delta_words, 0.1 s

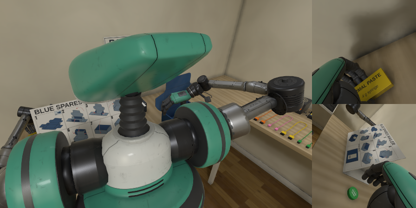R 97 485 706, -28 96 7, -94 -25 -24, 68, tips 15 5 124, 21 88 125, 4 88 125, -12 88 121, -28 90 109. L -634 637 706, 2 100 2, 73 0 -68, 37, tips 15 -19 124, 21 -72 125, 4 -72 125, -13 -70 122, -28 -69 109. Base. Camera 1456, 2 52 85, 100 -3 0

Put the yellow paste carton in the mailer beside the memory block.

R right 0 open 1t500500500i500500500m500500500r500500500l500500500 L left 12 up 33 near 15 cw 3 close 15t499492499i500506499m500502500r500502499l500500500 B500500500
